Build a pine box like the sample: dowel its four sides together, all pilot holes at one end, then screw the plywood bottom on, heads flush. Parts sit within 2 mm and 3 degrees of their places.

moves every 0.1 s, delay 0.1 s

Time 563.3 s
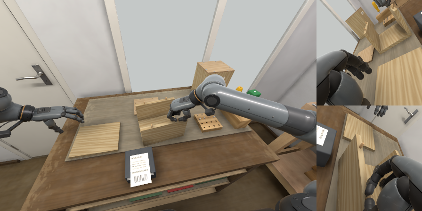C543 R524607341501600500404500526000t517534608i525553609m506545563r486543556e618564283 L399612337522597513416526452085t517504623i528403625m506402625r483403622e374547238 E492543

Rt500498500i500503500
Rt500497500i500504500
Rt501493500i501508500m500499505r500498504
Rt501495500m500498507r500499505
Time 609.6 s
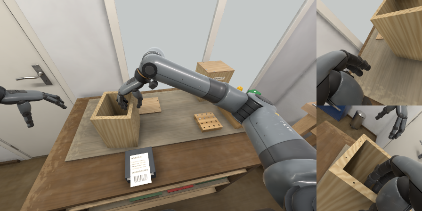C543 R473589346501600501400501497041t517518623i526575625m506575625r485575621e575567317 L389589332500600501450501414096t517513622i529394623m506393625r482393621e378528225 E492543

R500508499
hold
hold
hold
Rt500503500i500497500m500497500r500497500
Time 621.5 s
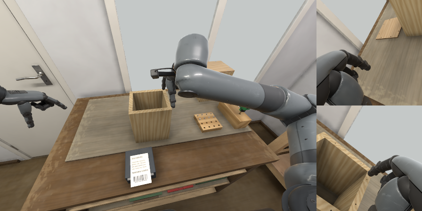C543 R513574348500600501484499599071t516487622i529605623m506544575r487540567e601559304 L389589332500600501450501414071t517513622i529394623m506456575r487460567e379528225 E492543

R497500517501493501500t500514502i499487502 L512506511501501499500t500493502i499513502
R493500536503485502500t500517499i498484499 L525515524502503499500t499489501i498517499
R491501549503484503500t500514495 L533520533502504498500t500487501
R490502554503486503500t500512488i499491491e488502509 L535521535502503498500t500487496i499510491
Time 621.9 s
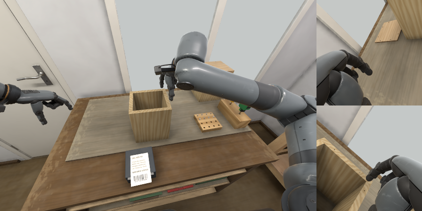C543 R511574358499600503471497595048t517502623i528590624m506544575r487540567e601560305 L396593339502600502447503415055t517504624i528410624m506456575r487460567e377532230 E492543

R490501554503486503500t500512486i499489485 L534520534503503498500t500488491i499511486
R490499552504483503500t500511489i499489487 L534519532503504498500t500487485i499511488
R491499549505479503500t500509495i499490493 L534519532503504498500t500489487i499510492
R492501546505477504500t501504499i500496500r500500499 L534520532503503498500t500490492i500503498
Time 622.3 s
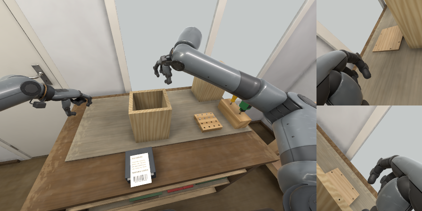C543 R507574380494600506449492586027t517517608i527577610m506544575r487540567e594561309 L411602354505600505443507418031t517487613i527423610m506456575r487460567e375543244 E492543

R493505543505477504500t501501500i500499500r500500499 L535520533503503498500t500497497i500504499e508522534
R493511538506477504500t501503499i500496498 L535520533504504498500t500496499i500502500e511520536
R494521531505480504500t501513496i499486494m500500497r500500498 L534520533504504499500t500497499i499504499m500500499e514519535
R495532525504484503500t500501500i500498500m500499500r500500501 L534520533503503498500t500501500i500501500m500499500
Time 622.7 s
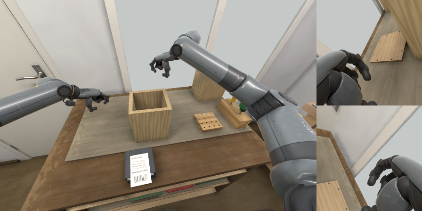C543 R504577398487599509424484563020t518521607i526572609m506544575r487540566e585562314 L426611368508599509439512422022t517481607i526428609m506456575r487460567e379553259 E492543

R497543518503489502500m500500501r500500501 L534519533503503498500t500498500i500503499m500500499
R498551512502493502500m500500502 L534520533503504498500t500500501i500499501m500500501
R499553508501495501500 L533519533503504498500t500499500
R499554507501496501500i500501500 L534520533503503498500
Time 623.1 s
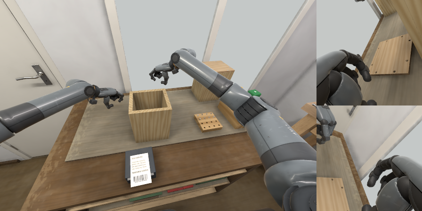C543 R502597405482598510416480550019t518522608i526571609m506544575r487540567e579569315 L441619382512599512435517426020t517479608i526430609m506456575r487460567e388562275 E492543

R499553507501496501500 L533520532503503499500i500499500
R499553507501496500500e485515498 L533520532503503499500
R499552506501497500500e482513501 L530519530503503498500
R499549506501497500500e478512500 L525520526503502498500
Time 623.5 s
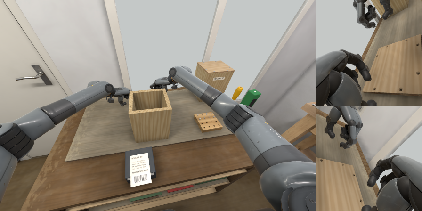C543 R502620408481598510413479545020t518521608i526571609m506544575r487540567e573577315 L456628396515598514432521430020t517479607i526428609m506456575r487460567e402570289 E492543

R499540503e480510500 L515520516502501499500
R499529501501499500500e486507500 L506519506
R500516500 L500513501501500500500
R500505499500500500500
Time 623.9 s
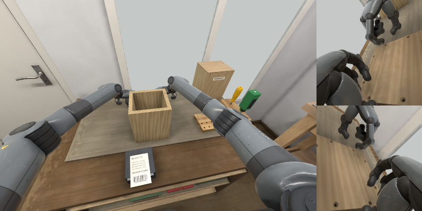C543 R502636410481598510412478542020t518521608i526571609m506544575r487540567e564581315 L462636402517597515431523431020t517479607i526428609m506456575r487460567e415575295 E492543

R500500500
hold
hold
hold
hold
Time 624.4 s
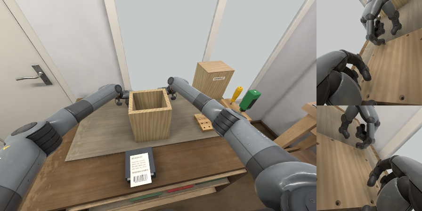C543 R502636410481598510412478542020t518521608i526571609m506544575r487540567e563582315 L462636402517597516431523432020t517479607i526428609m506456575r487460567e416576295 E492543

L500499499
R500499500 L500498498
hold
R500499499
hold
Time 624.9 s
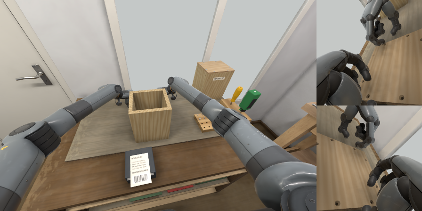C543 R502636410481598510412478542020t518521608i526571609m506544575r487540567e563581315 L462636402516597516431523432020t517479607i526428609m506456575r487460567e415576295 E492543

hold
R499506500 L502507500
R498512500 L502513501
R498512500 L502513502
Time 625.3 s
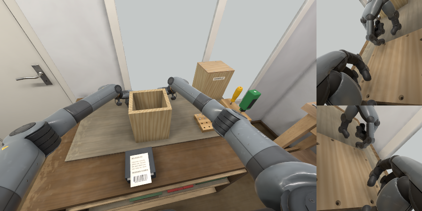C543 R501637410481598510412478542020t518521608i526571609m506544575r487540567e563582315 L462637402517597516431523432020t517479607i526428609m506456575r487460567e415576295 E492543

R498508500 L502508501
R496504499 L504504500
R494501499 L506501500
R495501499 L505500501
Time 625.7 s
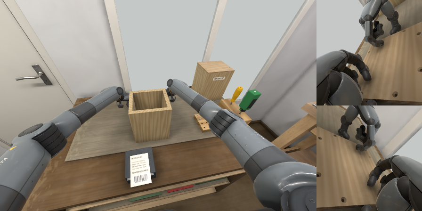C543 R500640410481598510412478542020t517521608i526571609m506544575r487540567e561583315 L463641402517597516431523432020t517479607i526428609m506456575r487460567e418578296 E492543

R495501499 L504500501
hold
Lt502499500
R497501499 Lt502498500
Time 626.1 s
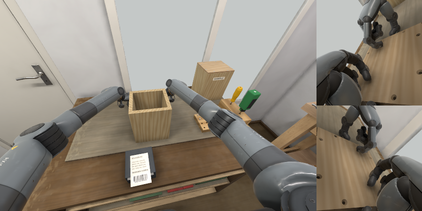C543 R500640410481598510412478542021t516520608i526571609m506544575r487540567e560582315 L464641403516597516431523432021t516480608i526428609m506456575r487460567e419578296 E492543

R497499499t502501499 L503498501t503498500
R497498499 L503497501
R497495499 L503494500t503497499
R497487499 L504487499
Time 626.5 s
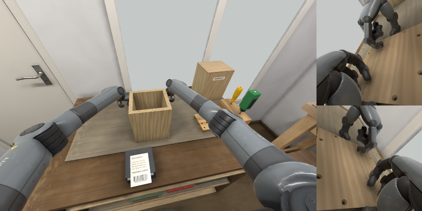C543 R500640409481598510412479542021t516520608i526571609m506544575r487540567e561582315 L464641403516597516431523432022t516481608i526428609m506456575r487460567e419578296 E492543

R497479499t503502499 L504479499e492488501
R497469499 L503469499t503496499
R496461499 L503460500t503496498
R497455498 L504455499t503495498
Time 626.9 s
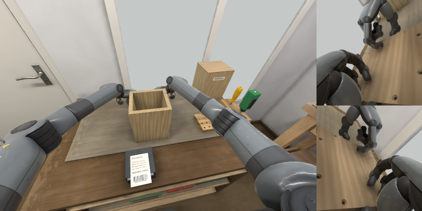C543 R500632409481598510412478542022t517520608i526571609m506544575r487540567e564581315 L464633403516597516431523432022t517481608i526428609m506456575r487460567e415574295 E492543

R497452497e515484503 L504452498t503495498
R497450495t503503498e514482504 L504451496500501500500t503495498
R497451495 L505450496t503495498
R497451495 L505450496e492477498
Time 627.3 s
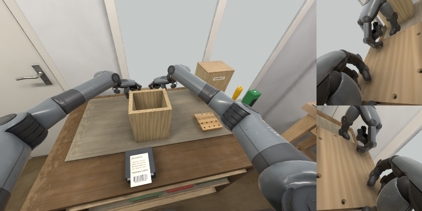C543 R500613409481598510412478542022t517520608i526571609m506544575r487540567e570575316 L464614402516597516430523432021t517480608i526428609m506456575r487460567e410565295 E492543

R497451494t503504498 L505451495t503495499e493476498
R496449494500501501500 L505451495t503494499e495475499
R496452493 L505452494
R497455490 L506455491
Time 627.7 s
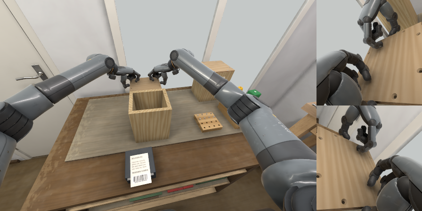C543 R500593407481598511412478543021t517520608i526571609m506544575r487540567e574567317 L464594400516597516430523432021t517480608i526428609m506456575r487460567e406555294 E492543

R498460486 L507460488t503494498
R500471479 L509471480
R501482471t503505499 L510481472
R503492462e531502487 L511491463t504493498
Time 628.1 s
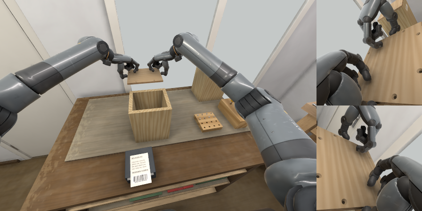C543 R501577402481597511413478543021t517520608i526571609m506544575r487540567e578562316 L465578395516597516430522432021t517480608i526428609m506456575r487460567e403549291 E492543

R504497455t503505498 L512498457500501499500
R505501451 L513501453
R505502451500500501500 L513502452501500499500e476495472
R505501451500500502500t503506498 L513501452501500498500e479492472
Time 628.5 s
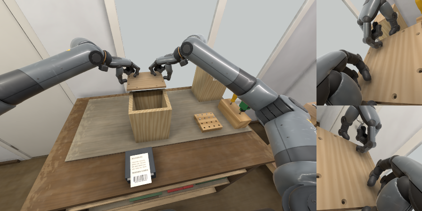C543 R504576385481597511413478543021t517520608i526571609m506544575r487540567e593565309 L468577378516597516430523433021t517480608i526428609m506456575r487460567e392548282 E492543

R505502451 L513502453t504492498
R504502457500500502500 L512502458500501498500
R503503465t504506498 L510503465
R501507477 L507507478500500498500t504492497
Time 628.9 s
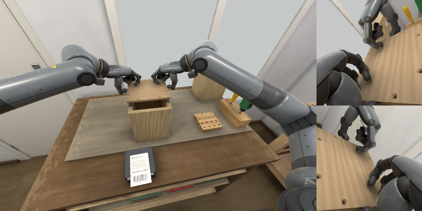C543 R508577366479597513413475543021t516520608i526571609m506544575r487540567e606566299 L472577360518597518430525433021t517480608i526428609m506456575r487460567e384545270 E492543

R499510488499500502500 L504509490501500498500
R498509496500500502500t504507498 L503509497t504492497
R498506498 L503506499501500499500t504492498
R498502498500500501500t504507498 L503503499
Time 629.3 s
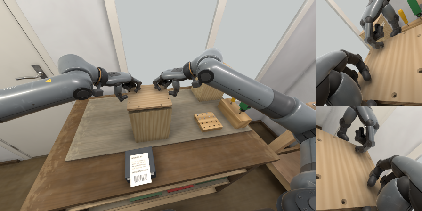C543 R509580360477596513414474543021t517520608i526571609m506544575r487540567e610567294 L472580354519596519430527434020t517479607i526428609m506456575r487460567e382546266 E492543

L503500498500500499500
hold
R497500498t504507498
Lt504493499
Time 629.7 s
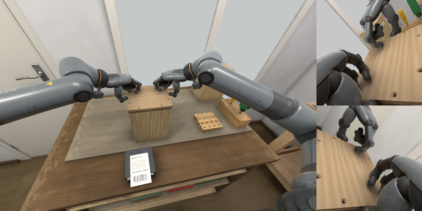C543 R509581360476596513414473543021t517521607i526571609m506544575r487540567e610568293 L472581354520596519430528434020t517479607i526428609m506456575r487460567e381546265 E492543

R497502498 L503501499
R498504497500501501500t504507498 L504504499500501499500
R497505497 L504505499
R497505497e501497499 L504504500
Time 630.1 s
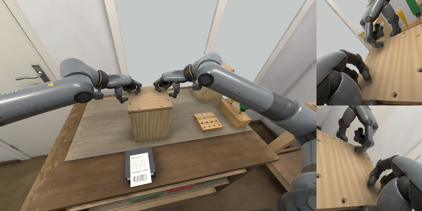C543 R510582360476596513414473543021t517521607i526571609m506544575r487540567e611568293 L472583354520596519430528435020t518479608i526428609m506456575r487460567e381547265 E492543

R497504498e500498500 L503503499
R497502498 L503503499
R499501498 L501501499
R501501499 L499501499500500500500
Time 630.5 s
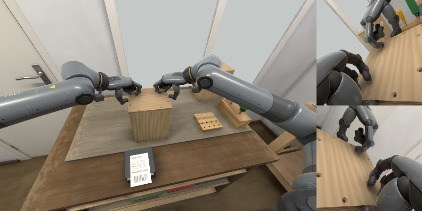C543 R510584360476596513414473543020t517521607i526571609m506544575r487540567e611568292 L472584354521596519430528435020t518479607i526428609m506456575r487460567e381547265 E492543

R503500500t504506499 L497500498
R504500500 L497500498t502494499
Rt502503500 L498499499t501497499
Rt500501500 Lt500499500
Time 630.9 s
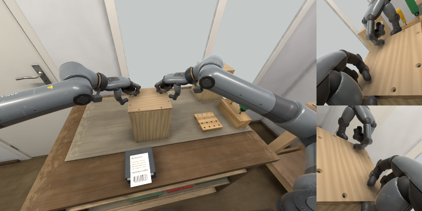C543 R511584360476596513414472543016t521525606i526571609m506544575r487540567e612568291 L471585353520596519429528435015t520474607i526428609m506456575r487460567e381547264 E492543

Lt499501500
Rt499499501 Lt499502500
Rt498498501 Lt498503501
Rt497496501 Lt498504501
Lt498504501
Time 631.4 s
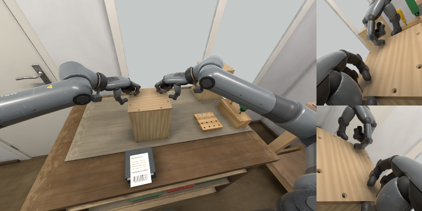C543 R511584360476596513414472544017t519525607i526571609m506544575r487540567e612568291 L471584353521596519430528435017t519476607i526428609m506456575r487460567e381547264 E492543

hold
Rt499498500
R498499499501500502500 L502500500502500498500
R496498499502500504500 L504499500504500496500
